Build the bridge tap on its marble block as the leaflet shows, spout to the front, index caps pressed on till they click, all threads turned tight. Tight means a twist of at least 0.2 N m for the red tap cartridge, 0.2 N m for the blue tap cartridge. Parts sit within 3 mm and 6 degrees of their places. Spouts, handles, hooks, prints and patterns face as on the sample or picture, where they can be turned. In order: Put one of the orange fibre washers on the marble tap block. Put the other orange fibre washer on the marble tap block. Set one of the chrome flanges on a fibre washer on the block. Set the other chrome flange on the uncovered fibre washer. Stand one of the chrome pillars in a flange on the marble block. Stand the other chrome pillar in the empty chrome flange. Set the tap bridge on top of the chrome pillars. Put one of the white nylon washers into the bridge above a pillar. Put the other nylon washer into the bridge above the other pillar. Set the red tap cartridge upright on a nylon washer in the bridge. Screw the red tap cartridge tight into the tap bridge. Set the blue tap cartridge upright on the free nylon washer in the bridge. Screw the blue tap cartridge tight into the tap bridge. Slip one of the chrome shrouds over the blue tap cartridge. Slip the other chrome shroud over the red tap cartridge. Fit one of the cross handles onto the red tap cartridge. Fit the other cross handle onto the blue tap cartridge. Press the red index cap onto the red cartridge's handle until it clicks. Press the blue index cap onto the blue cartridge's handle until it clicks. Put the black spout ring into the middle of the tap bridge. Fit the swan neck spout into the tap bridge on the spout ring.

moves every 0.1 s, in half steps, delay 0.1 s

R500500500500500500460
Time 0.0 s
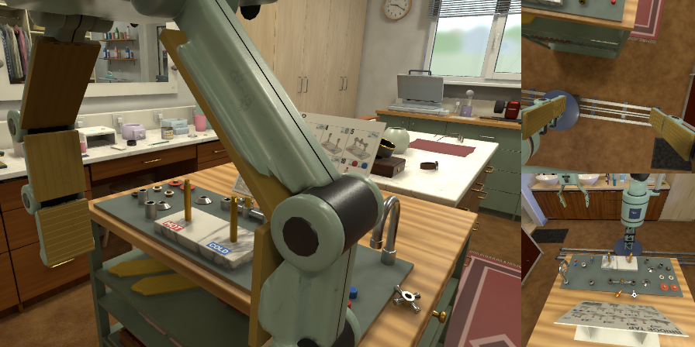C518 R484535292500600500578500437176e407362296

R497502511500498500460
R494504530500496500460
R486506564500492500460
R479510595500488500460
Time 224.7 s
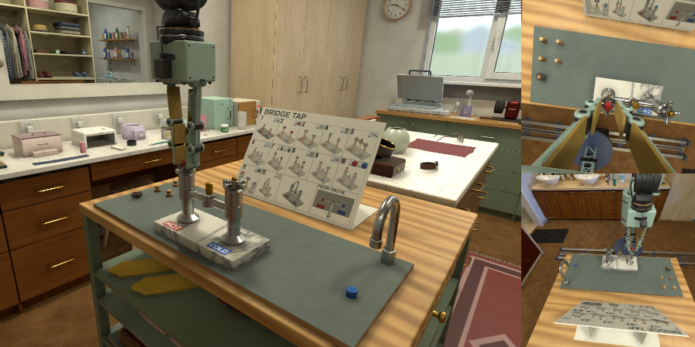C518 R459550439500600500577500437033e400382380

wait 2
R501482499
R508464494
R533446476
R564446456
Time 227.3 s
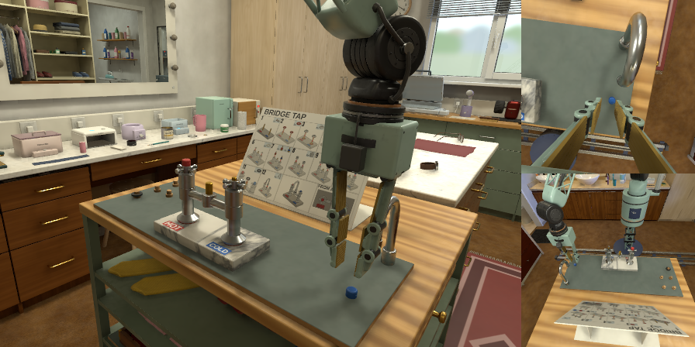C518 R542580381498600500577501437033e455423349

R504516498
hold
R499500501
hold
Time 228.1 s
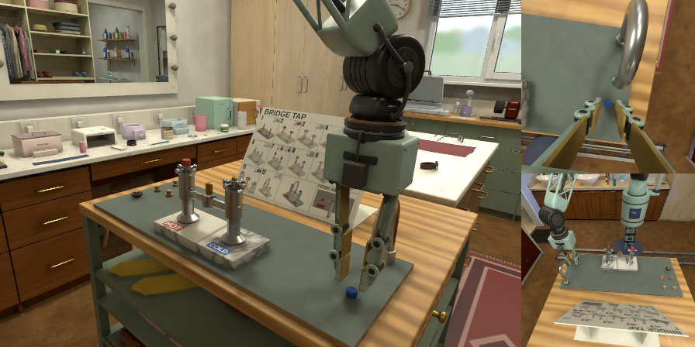C518 R543584380500600500577500437033e457425349

R499528499
R500524500
R500514500
R500510500
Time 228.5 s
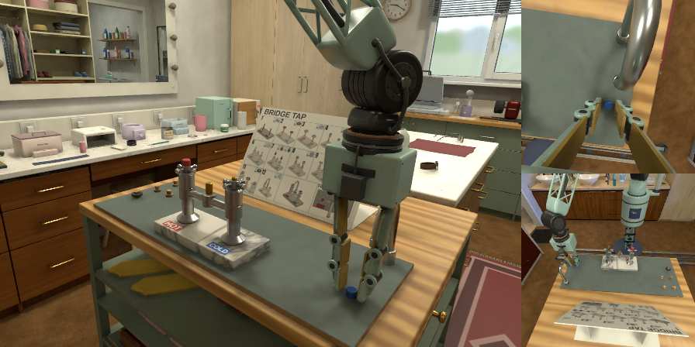C518 R543589380500600500577500437033e458428350

R500506500
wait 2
R500500500500500500476
R500500500
hold
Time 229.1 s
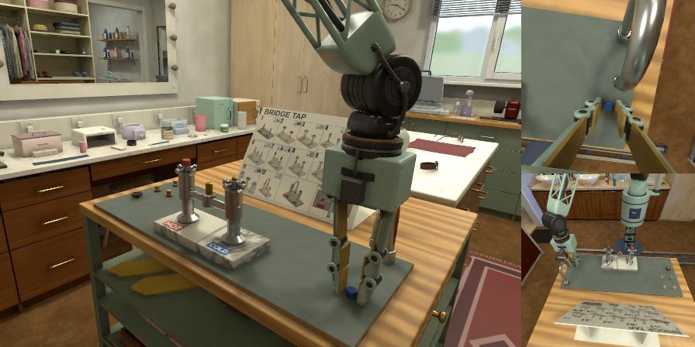C518 R543590380500600500577500437033e459429350

hold
hold
hold
hold
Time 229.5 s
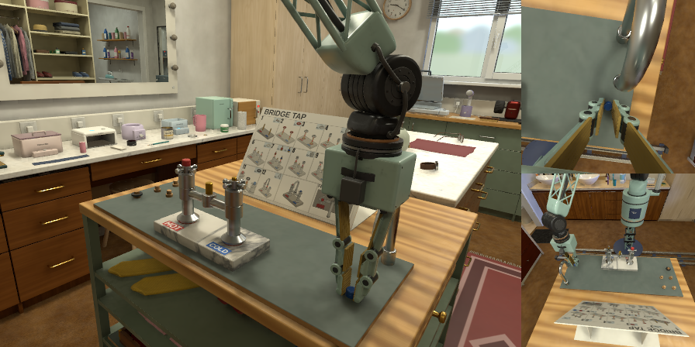C518 R543590380500600500577500437019e459429350

hold
R500480500
R499456501
R486420509
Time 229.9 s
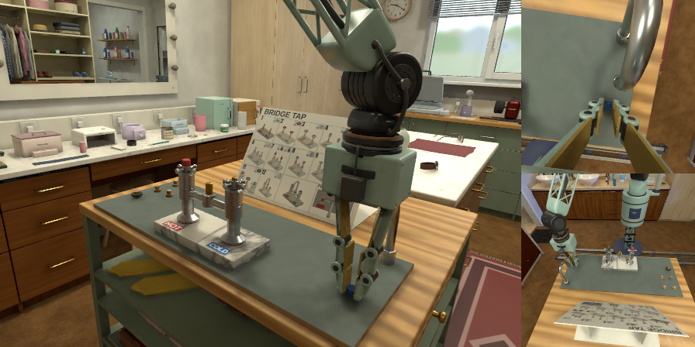C518 R543589380500600500577500437019e458428350

R471400519
R443402537
R417422553
R403442565
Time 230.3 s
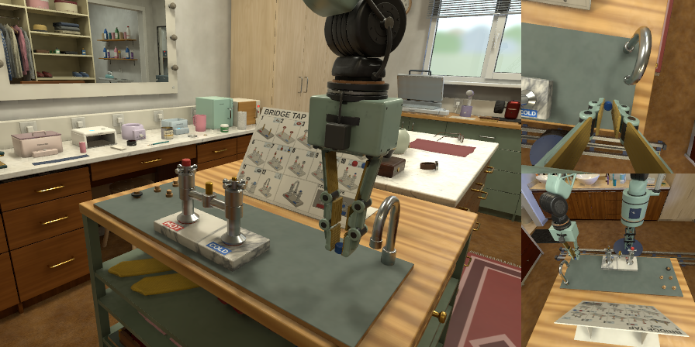C518 R535569385502600501577499437019e449413350

R399444567
R399446567
R399446567
R399446567
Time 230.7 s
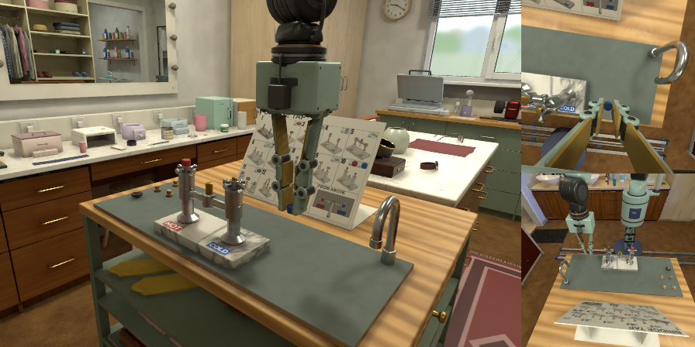C518 R516559397503600500577498437019e434397357

R400450565
R410458558
R425470550
R449490534
